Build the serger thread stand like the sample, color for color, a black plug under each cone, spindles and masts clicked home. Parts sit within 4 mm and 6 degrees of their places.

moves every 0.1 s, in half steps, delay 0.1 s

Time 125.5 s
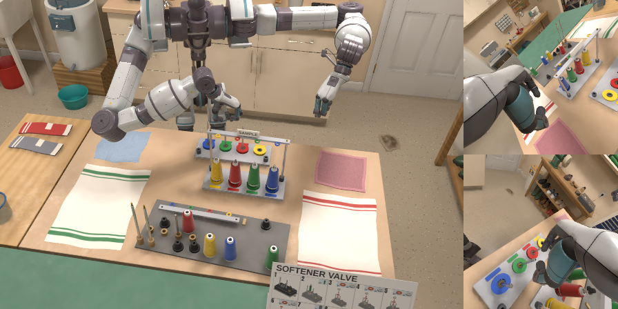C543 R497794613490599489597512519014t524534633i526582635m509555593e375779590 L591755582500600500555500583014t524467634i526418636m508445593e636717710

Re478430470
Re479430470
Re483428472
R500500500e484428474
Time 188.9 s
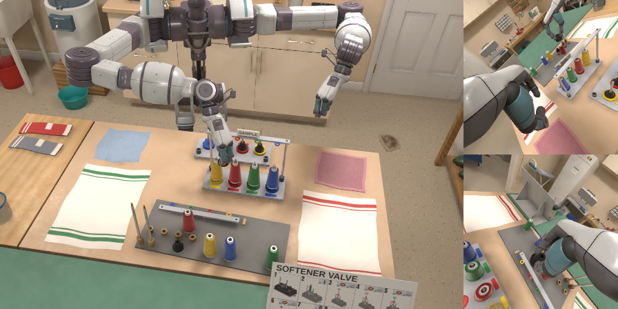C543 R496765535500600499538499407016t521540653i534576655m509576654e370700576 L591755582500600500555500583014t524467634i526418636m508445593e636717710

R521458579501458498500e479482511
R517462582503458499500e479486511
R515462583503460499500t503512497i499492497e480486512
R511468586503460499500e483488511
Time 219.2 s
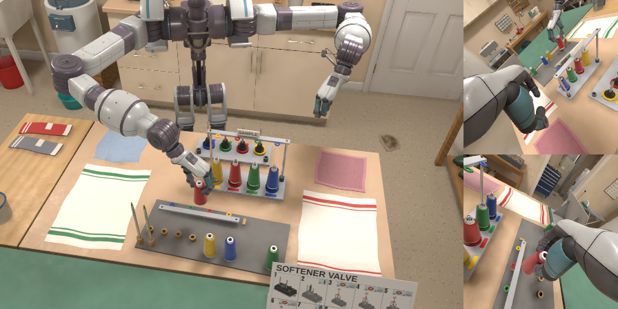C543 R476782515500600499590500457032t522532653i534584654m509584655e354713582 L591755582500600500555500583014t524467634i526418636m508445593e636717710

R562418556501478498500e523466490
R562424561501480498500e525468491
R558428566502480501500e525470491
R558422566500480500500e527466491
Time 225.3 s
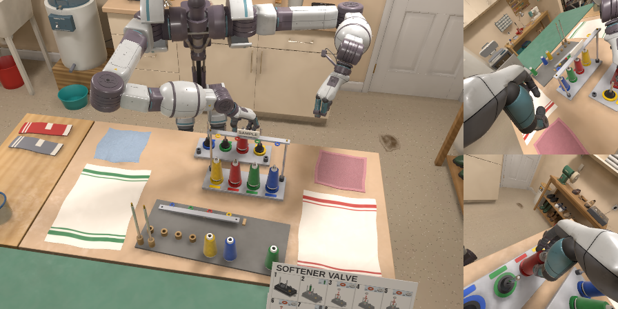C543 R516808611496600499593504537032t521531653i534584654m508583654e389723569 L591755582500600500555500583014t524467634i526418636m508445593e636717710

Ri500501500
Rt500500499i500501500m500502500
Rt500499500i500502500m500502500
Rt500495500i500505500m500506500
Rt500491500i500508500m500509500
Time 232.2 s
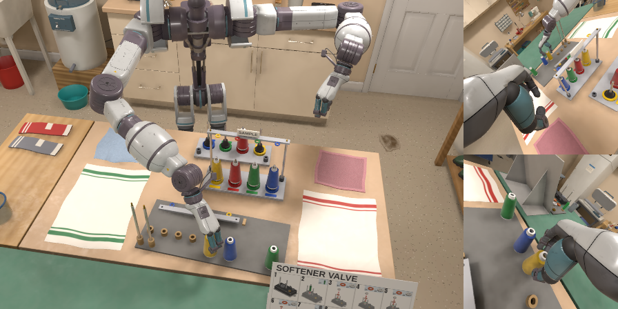C543 R483814474500600500545500411052t521522653i533594654m509594654e388727570 L591755582500600500555500583014t524467634i526418636m508445593e636717710

R498500499
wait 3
Rt500502500i500499500m500499500
Rt500505500i500496500m500496500
hold
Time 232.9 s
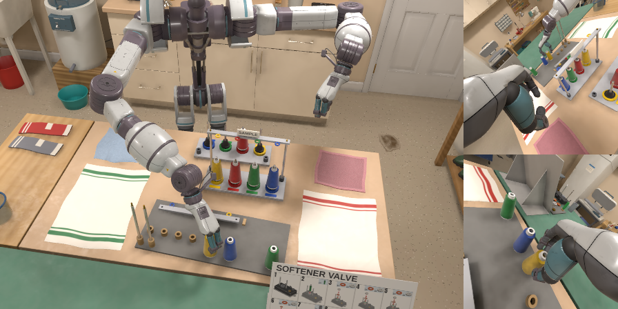C543 R483814474500600500545500411050t521523653i533593654m509593654e388727570 L591755582500600500555500583014t524467634i526418636m508445593e636717710

Rt500504500i500496500m500496500
Rt500503500i500496500m500496500
Rt500503500m500496500
Rt500503500i500496500m500496500
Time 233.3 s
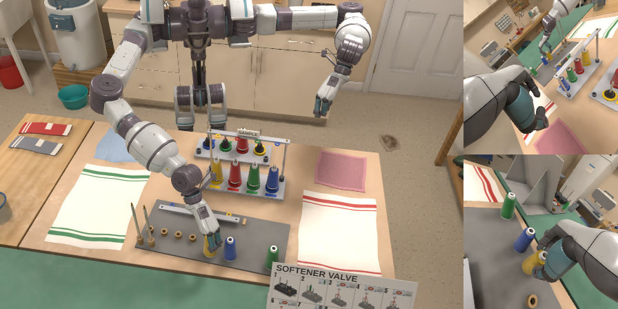C543 R483814474500600500545500411040t522528653i533588654m509588654e388727570 L591755582500600500555500583014t524467634i526418636m508445593e636717710

Rt500503500m500496500
Rt500504500i500497500m500496500
Rt500499500i500501500m500496500
Rt500503499i500499500m500499499
Rt500509498i500497499m500498498
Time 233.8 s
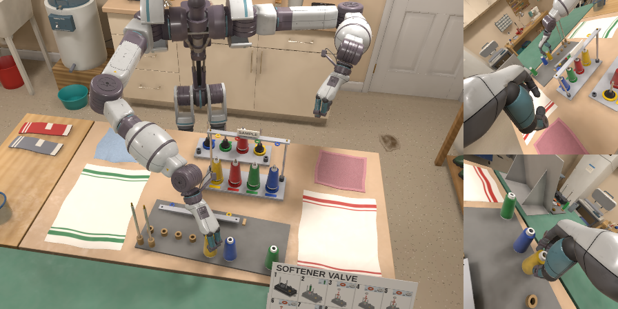C543 R483814474500600500545500411035t522529653i533586654m509583655e388727570 L591755582500600500555500583014t524467634i526418636m508445593e636717710

R500496500t501512498i500496500m500497499
R502482501t500508499i500497500
R503464503i499496499m500496499
R513436516t500508499i499494499m500494499
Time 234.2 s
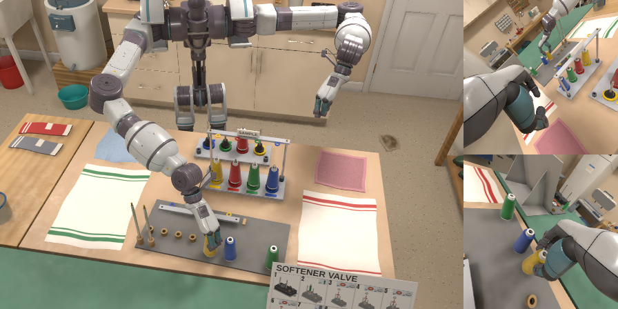C543 R483811474500600500545500411033t522532653i534585655m509584654e387725570 L591755581500600500555500583014t524467634i526418636m508445593e636717710

R524416531t501509498m500494498e489448500
R538406545t501511498i499494499e493438502
R546408557502502501500t501513497m499494498e497440501
R552416564i499494498e501444503
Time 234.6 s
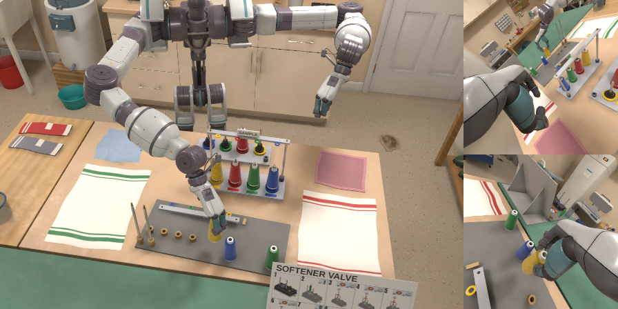C543 R490793483500600500544500410032t521531653i533585655m509583654e385714570 L591755582500600500555500583014t524467634i526418636m508445593e636717710

R554420566e506446502
R555420567500502500500m500494498e509448504
R557422569e516450504
R559426575e520452504
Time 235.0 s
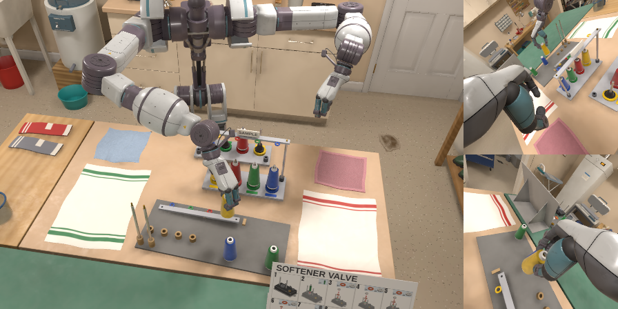C543 R501777496500600499543499410031t521532653i533585654m508583654e387703571 L591755581500600500555500583014t524467634i526418636m508445593e636717710

R558426577502502501500e523450502
R555432578e523452502
R553434579e524452505
R551430582e525450508
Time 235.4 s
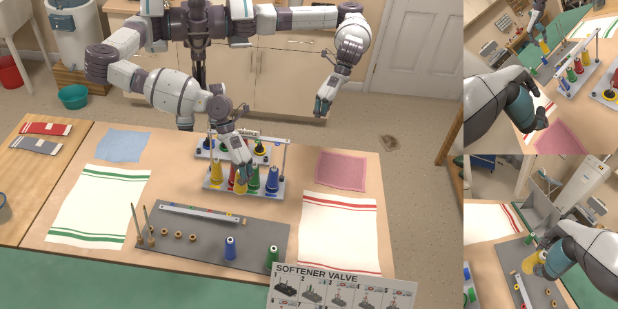C543 R512762513500600500542500409031t521532653i533585654m509583654e391693571 L591755582500600500555500583014t524467634i526418636m508445593e636717710

R550432586502502501500e527450508
R547442589e529456507
R548444592502502501500e531456508
R544446595500502500500e528454511
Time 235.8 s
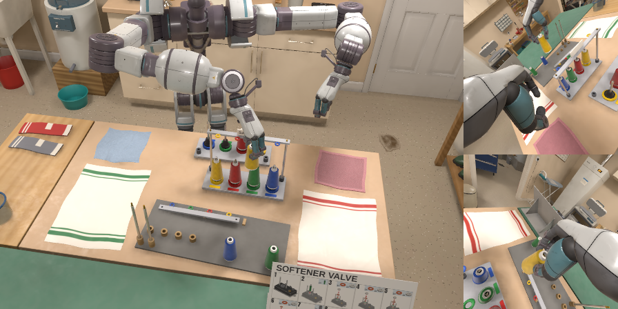C543 R522749531500600500540500409031t521532653i533585654m509583654e397683573 L591755582500600500555500583014t524467634i526418636m508445593e636717710

R540456600e532458511
R534458604e532458512
R530464609502502501500e532458512
R525474611e532462512
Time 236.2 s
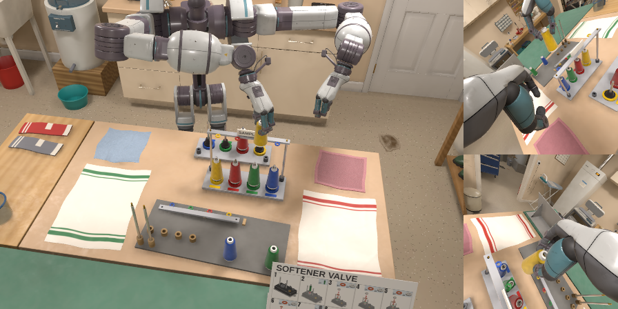C543 R529742550500600499540499408031t521532653i533585654m509583654e402676575 L591755582500600500555500583014t524467634i526418636m508445593e636717710

R522482614502502501500e534468511
R517488616e534468513
R510500616502502501500e536472512
R509512615e543478510
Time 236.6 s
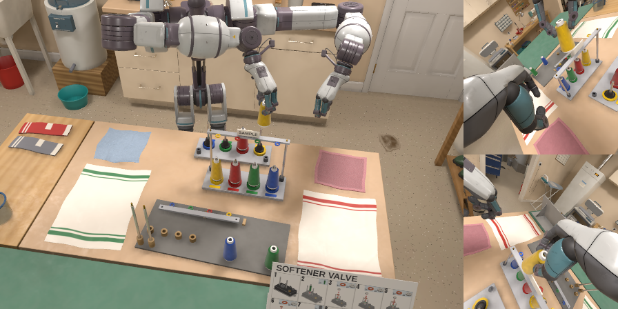C543 R533739576501600499538499407031t521532653i533585654m509583654e410667578 L591755582500600500555500583014t524467634i526418636m508445593e636717710

R507526612502502501500e548484508
R508546604e556496505
R508564594502502501500e562508501
R507586576e562524494
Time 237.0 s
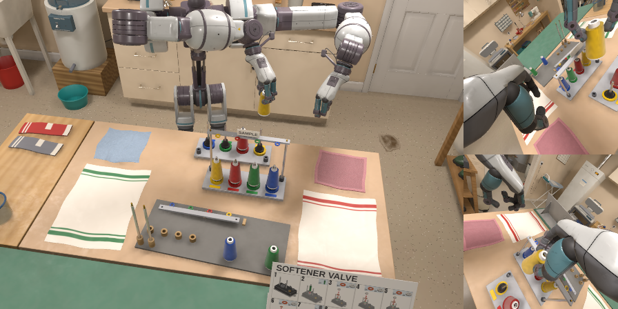C543 R535746596501600499537499407031t521532653i533585654m509583654e418665579 L591755582500600500555500583014t524467634i526418636m508445593e636717710

R504600555501502503500
R504606534
R501602520
R501580509e529542488
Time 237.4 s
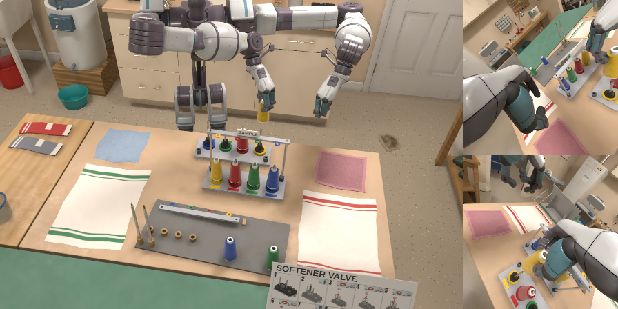C543 R536766606500600499536500407031t521532653i533585654m509583654e430673578 L591755582500600500555500583014t524467634i526418636m508445593e636717710

R499550504e517524494
R499522502e507510498
R499508502
hold
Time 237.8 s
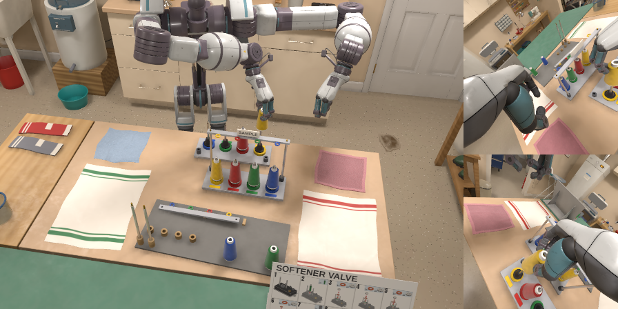C543 R536776607500600499536500407031t521532653i533585654m509583654e435679576 L591754582500600500555500583014t524467634i526418636m508445593e636717710

hold
R496500499503500499500
R492502499505500498500
R492504499
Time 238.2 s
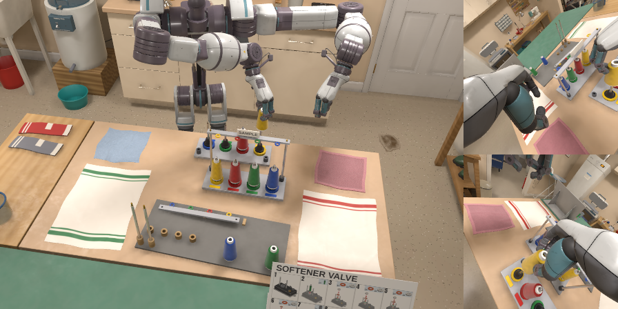C543 R535776607500600501536501407031t521532653i533585654m509583654e433680575 L591755582500600500555500583014t524467634i526418636m508445593e636717710

R496506499
R500518500
R502536501
R502568501e523538492
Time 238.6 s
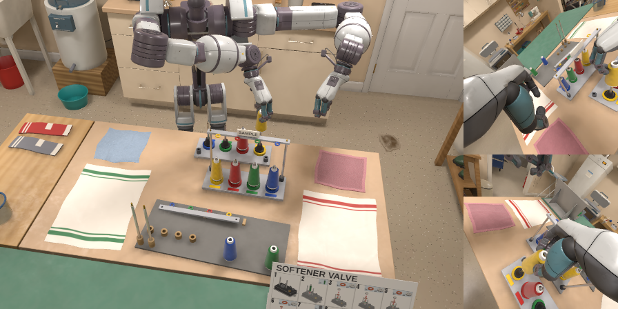C543 R535780607501600502536502407031t521532653i533585654m509583654e433683574 L591755582500600500555500583014t524467634i526418636m508445593e636717710

R500592500e528558489
R499598502e516596481
R500586500e507602481
R498566499
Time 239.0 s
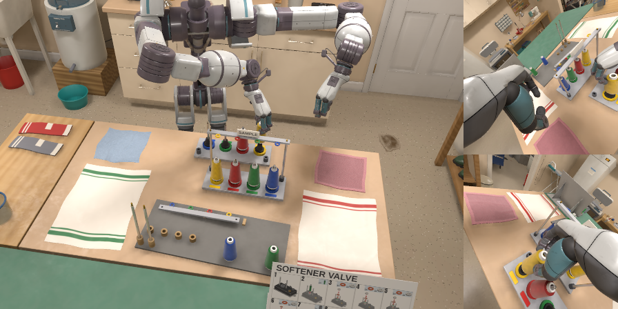C543 R535799607500600502536502407031t521532653i533585654m509583654e437700571 L591755582500600500555500583014t524467634i526418636m508445593e636717710

R498546499
R500530500e503532499
R499526502e497540497
R500516500e497530497
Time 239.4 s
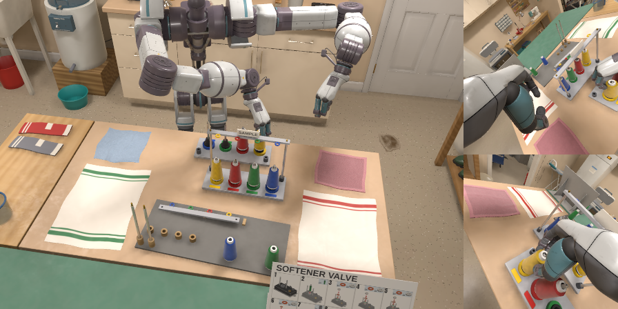C543 R535807607500600502536501407031t521532653i533584654m509582654e437708570 L591755582500600500555500583014t524467634i526418636m508445593e636717710

Re500512500
hold
hold
Rt501509498i499495499m500496499
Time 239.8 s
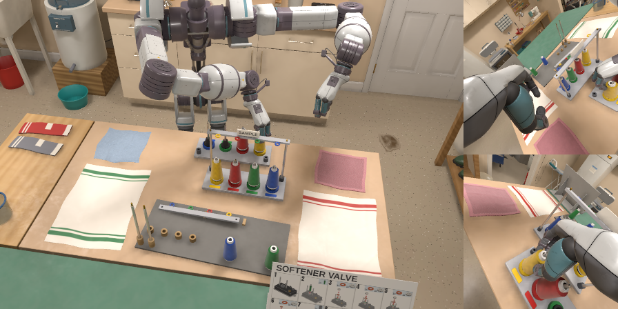C543 R535807607501600502536501407031t521532653i533584654m509582654e437710570 L591755582500600500555500583014t524467634i526418636m508445593e636717710

Rt500503500i500498500m500499500
Rt500499500i500501500m500501500
hold
Ri500501500m500501500
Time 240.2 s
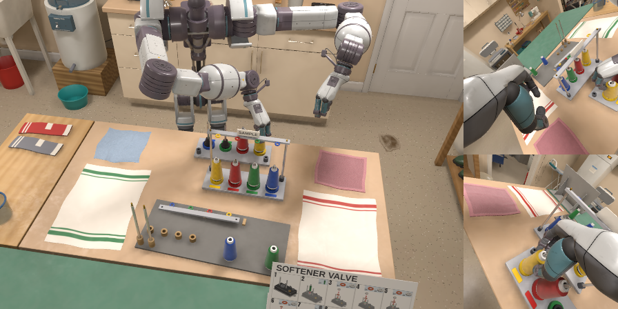C543 R535807607501600502536501407034t521530653i533585654m508583654e437710570 L591755582500600500555500583014t524467634i526418636m508445593e636717710

Rt500499500i500501500m500501500
Rt500497500i500503500m500503500
Rt500493500i500507500m500509500
Rt500493500i500508500m500509500
Ri500505500
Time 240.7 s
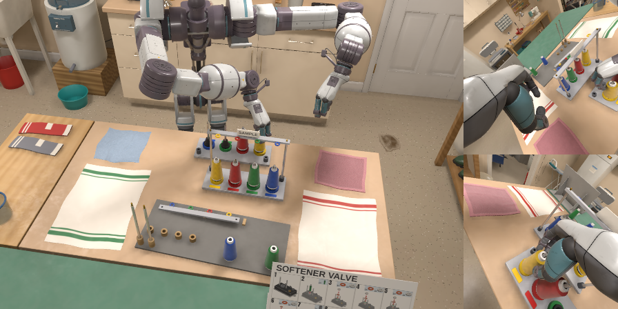C543 R535807607501600502536501407041t521527653i533589654m509587654e437710570 L591755582500600500555500583014t524467634i526418636m508445593e636717710

hold
hold
R500498500
R500486500
R500468500
